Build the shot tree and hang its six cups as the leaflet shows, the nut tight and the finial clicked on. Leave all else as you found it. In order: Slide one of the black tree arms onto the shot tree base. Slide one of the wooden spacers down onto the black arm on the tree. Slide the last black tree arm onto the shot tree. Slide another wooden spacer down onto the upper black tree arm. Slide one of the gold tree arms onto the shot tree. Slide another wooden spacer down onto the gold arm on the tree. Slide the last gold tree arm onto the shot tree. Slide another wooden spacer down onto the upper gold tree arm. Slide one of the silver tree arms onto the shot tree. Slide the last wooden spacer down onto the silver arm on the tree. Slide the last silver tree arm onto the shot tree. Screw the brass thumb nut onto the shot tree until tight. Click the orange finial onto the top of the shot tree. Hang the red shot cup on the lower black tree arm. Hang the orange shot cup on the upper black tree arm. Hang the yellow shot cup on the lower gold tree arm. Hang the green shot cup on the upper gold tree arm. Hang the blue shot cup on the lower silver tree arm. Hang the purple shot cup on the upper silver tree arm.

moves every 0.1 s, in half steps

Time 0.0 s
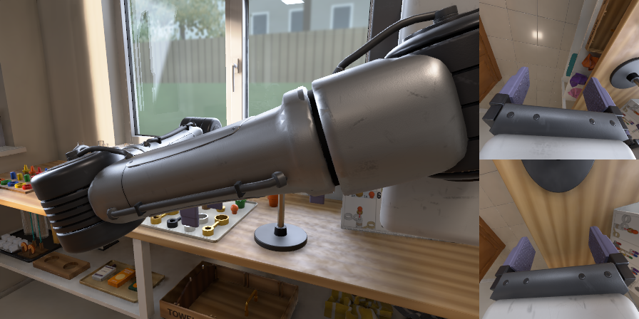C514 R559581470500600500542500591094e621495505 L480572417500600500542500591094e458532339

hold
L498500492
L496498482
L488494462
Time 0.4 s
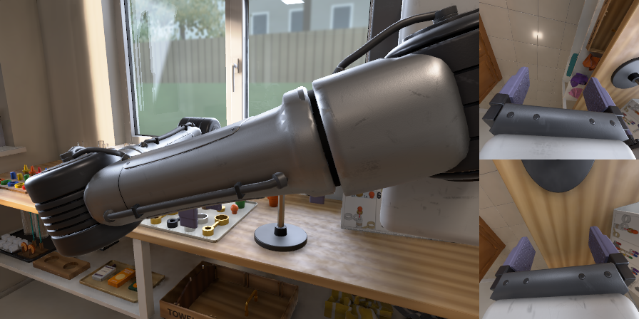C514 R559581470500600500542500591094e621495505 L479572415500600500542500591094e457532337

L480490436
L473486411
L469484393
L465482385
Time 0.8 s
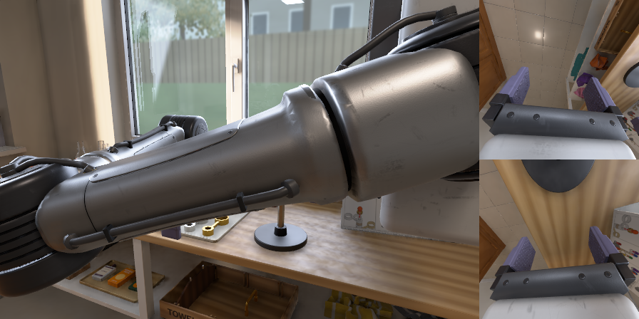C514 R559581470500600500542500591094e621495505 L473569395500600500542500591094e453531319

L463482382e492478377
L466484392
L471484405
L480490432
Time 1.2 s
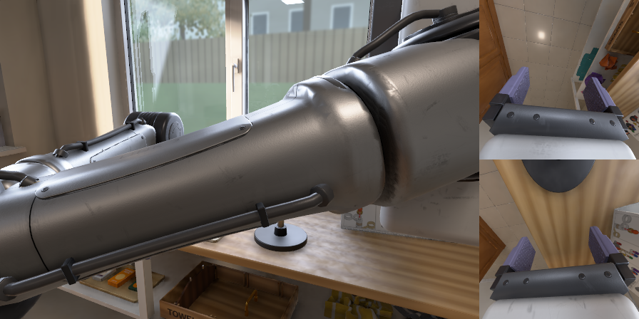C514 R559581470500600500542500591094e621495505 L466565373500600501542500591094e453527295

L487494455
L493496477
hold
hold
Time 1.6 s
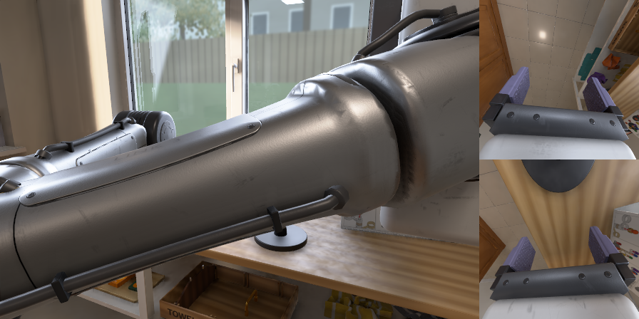C514 R559581470500600500542500591094e621495505 L465565369500600500542500591094e454526288

hold
hold
R500498500 L500498500
R500488500e500488500 L500488500e498486501
R500472500e500470500 L500472500e498470501
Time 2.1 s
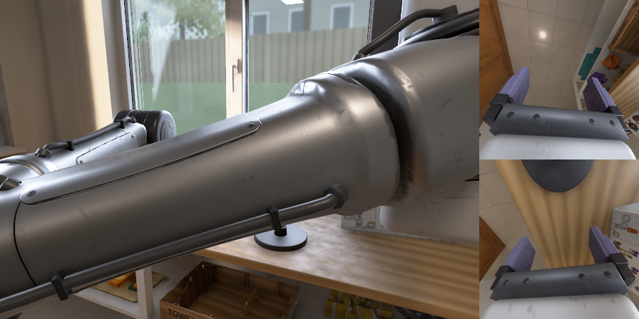C514 R559580470500600500542500591094e621494505 L465564369500600500542500591094e454525289

R500456500e496450500 L498458501e498460501
R500454500e496446500 L498454501e500458500
R500456500e498452501 L500456500e500458500
R500460500e500460500 L502460499e500460500
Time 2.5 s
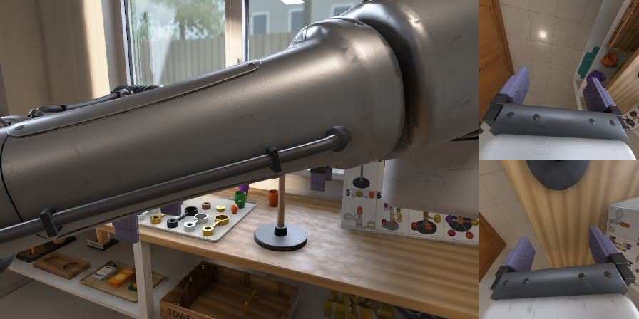C514 R559570470500600500542500591094e620483505 L465554369500600500542500591094e454516289

R500470500e504476500 L500470500e500464500
R500486500e507496501 L500486500e502478499
Re504506500
hold
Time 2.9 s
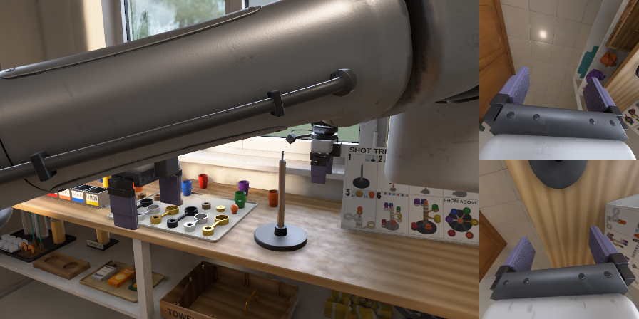C514 R559566470500600500542500591094e621481505 L465550369500600500542500591094e454511288

hold
hold
hold
B501500497
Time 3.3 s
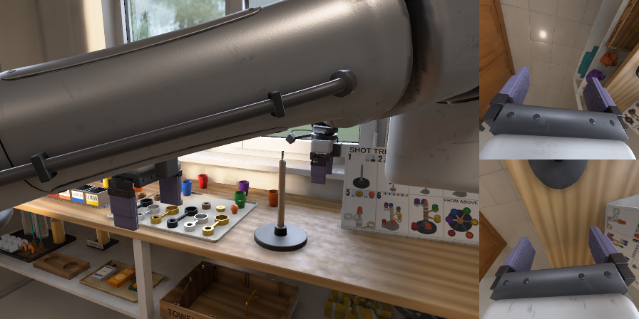C514 R559566470500600500542500591094e621481505 L465551369500600500542500591094e454511288

B503500491
B506500485
B508500479
B510500472
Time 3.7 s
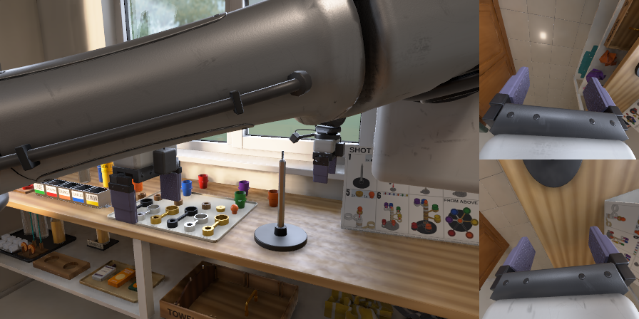C514 R561566471500600500546500589094e625481504 L464551374500600500546500589094e449511294

B513501466
B516501460
B519501455
B522503449
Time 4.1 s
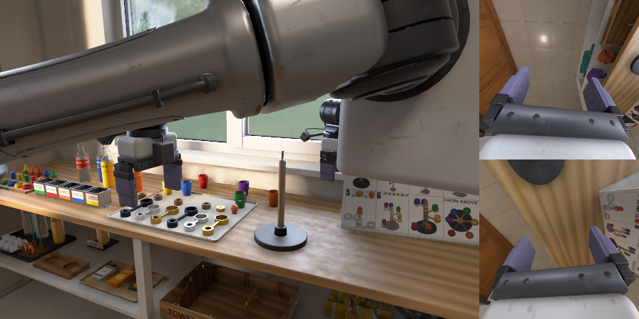C514 R569566475500600500557500582094e635481500 L460551392500600500557500582094e437511312

B524504444
B527505440
B530507435
B532509431
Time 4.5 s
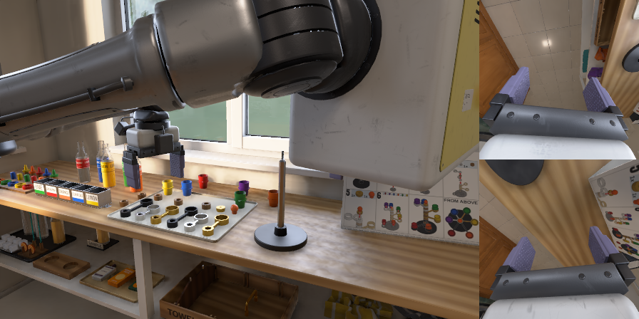C514 R579566478500600500571500570094e648481491 L456551417500600500571500570094e419511341

B534512427
B536515424
B538518421
B539521418
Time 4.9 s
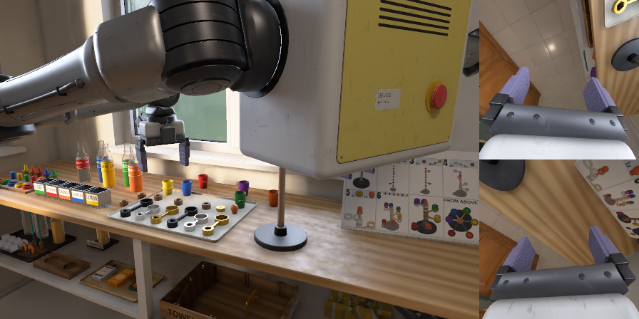C514 R587566478500600500584500555094e658481475 L454551441500600500584500555094e402511379

B539524416
B539527415
B538531413
B536534413
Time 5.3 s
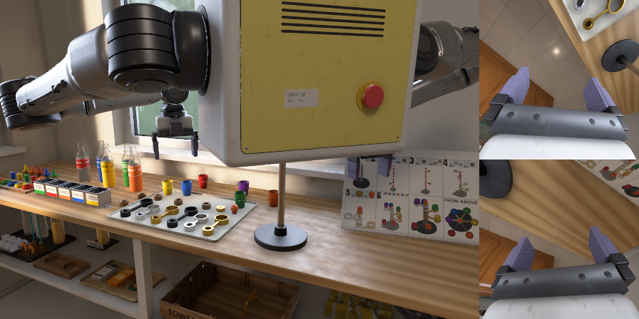C514 R593566472500600500595500532094e661481451 L455551470500600500595500532094e389511423

B534536413
B532537414
B529539413
B525540415
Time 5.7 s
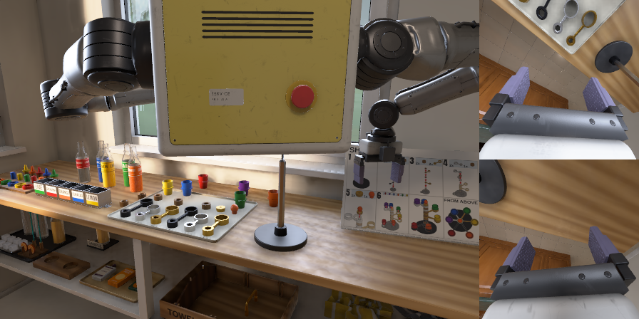C514 R594566459500600500600500504094e655481423 L462550496500600500600500504094e385511465

B522541416
B519540418
B516538422
B512537424
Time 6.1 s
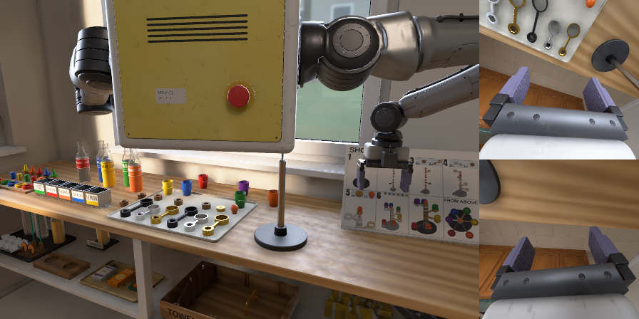C514 R591566445500600500599500483094e641481394 L470551510500600500598500483094e389511500

B509535428
L499500498 B507533431
B505530436
B503527440
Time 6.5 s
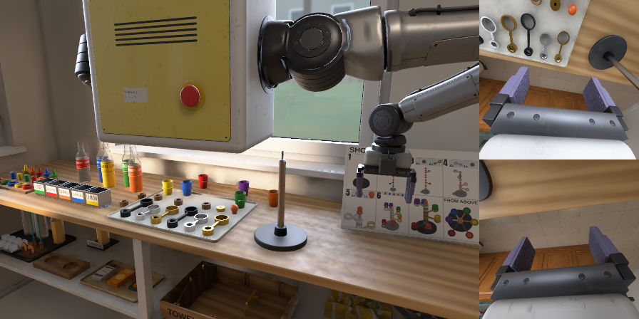C514 R584566427500600500592500461094e624481369 L481550518500600500592500461094e398511524

B501524445
B500521450
B499519456
B499516461
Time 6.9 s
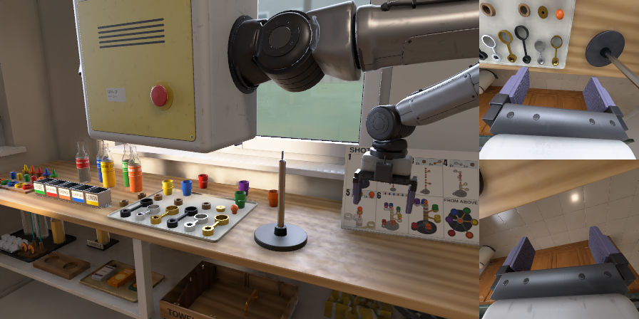C514 R578566415500600500585500448094e608481351 L488550519500600500585500448094e408511538

B499513467
B499510473
B499507480
B499505486
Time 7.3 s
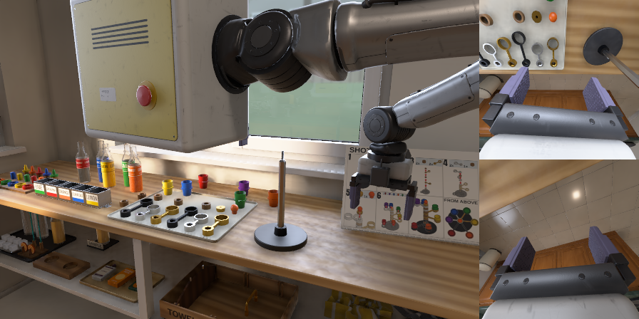C514 R574566408500600500581500442094e598481341 L493550519500600500581500442094e415511545

B499503492
hold
hold
hold
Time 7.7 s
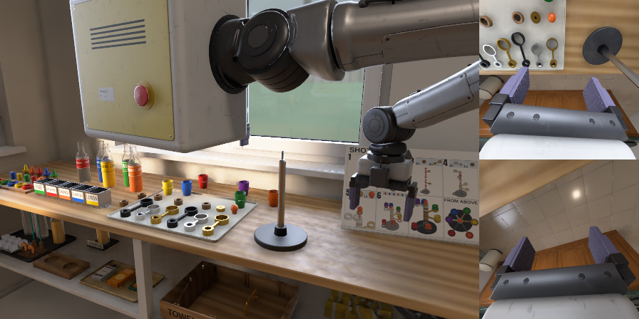C514 R574566407500600500581500441094e597481340 L493550519500600500581500441094e416511546

R510492502500498500500 L497502499500506500500
R521480503500496500500 L493506499502514499500
R543462505500492500500 L485516501502528499500
R559444511500488500500 L477528503503544496460
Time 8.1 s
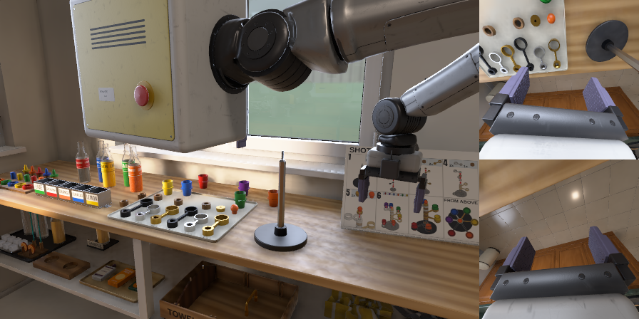C514 R579562408500600500583500444094e597471342 L492552519501600501574500433094e415511545

R568424524500484500500 L468540503502558495460
R567408540500482500500 L463546503504568494460
R558398554500480500500 L459550503504574494500
R545396563500480500500 L459552503502576495460
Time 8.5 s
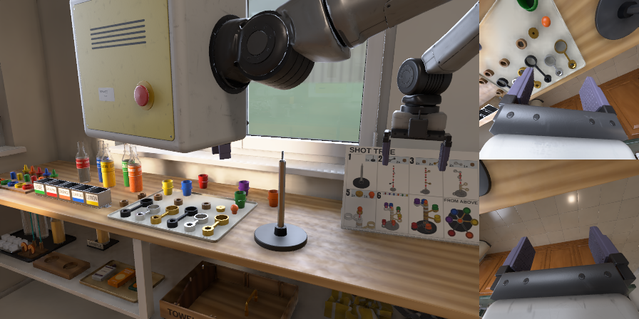C514 R594541417500600500590500457094e593454346 L483563520506600501528500404075e404513544

R529398571500482500500 L461552502502574495460
R516402577500482500500 L461552502501574493460e449496487
R500416576500482500500 L461552502499574494466
R487434569500486500500 L459550503499574494500
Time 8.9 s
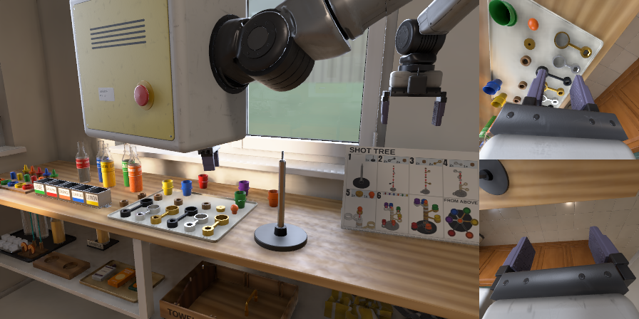C514 R596521433500600500595500469094e593444356 L475574520510599497474500403039e393513541

R487458549500490500500 L460552500496574493500
R490474530500494500500 L459552498496576493500
R496488513 L459552498497576495500
L458552501496574496500
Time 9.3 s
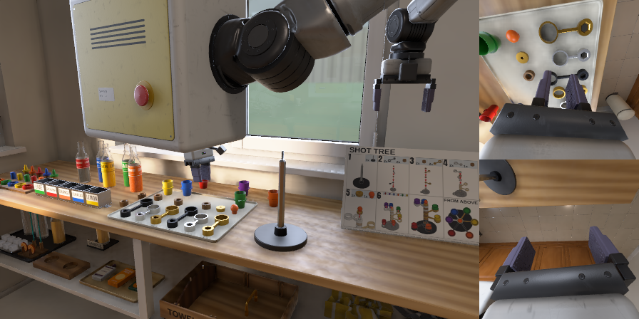C514 R594516439500600500596500472094e592439363 L466585520511599489427500431028e385514538

L457554499494574496500
L457554499494576496500
L458554501494576496500e497500499
R500500500 L456554502494574496500
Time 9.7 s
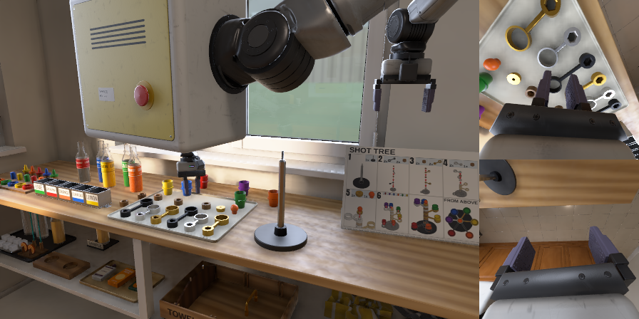C514 R594516439500600500596500472094e592439363 L458595520505598480404499473028e383514536

L456556502495574498500
L457556499494574501500
L462552501494566501500
R500500500 L468546503496556500500
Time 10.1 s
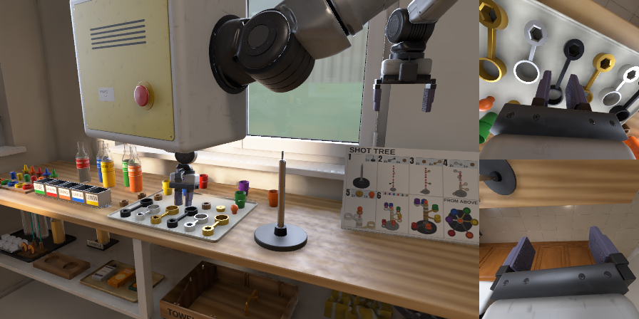C514 R594516439500600500596500472094e592439363 L448608521493597476404500529028e384517536

L478538500498538501500
L488526499500520500500
L496512502
L498502501500502500500
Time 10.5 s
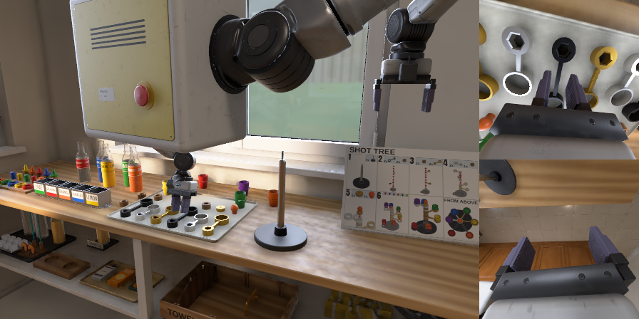C514 R594516439500600500596500472094e592439363 L446613521489597477409500542028e386519536

L500500500
hold
L500502500
L500512500
L503526501
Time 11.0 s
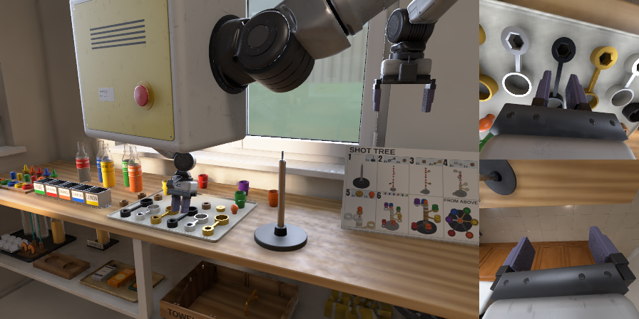C514 R594516439500600500596500472094e592439363 L446613521489597476409500542028e386520536

L503532501
L502530499500500500472
L500520500
L500512500
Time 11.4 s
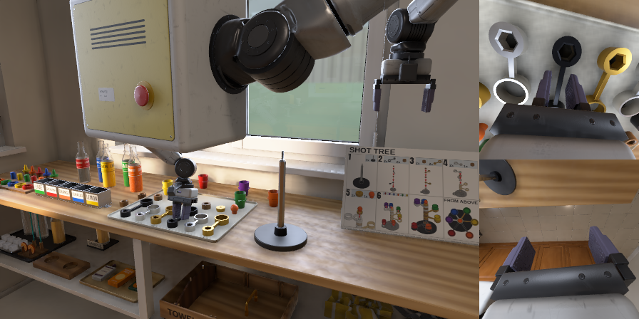C514 R594516439500600500596500472094e592439363 L446620521489596476409500542023e389523536

hold
hold
hold
hold
hold
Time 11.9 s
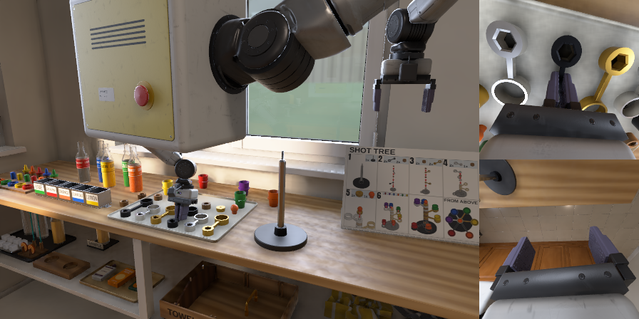C514 R594516439500600500596500472094e592439363 L446621521489597476409500542007e389523536

L500488500
L504474498
L521458496e504482509
L540442491500498500500e516478514
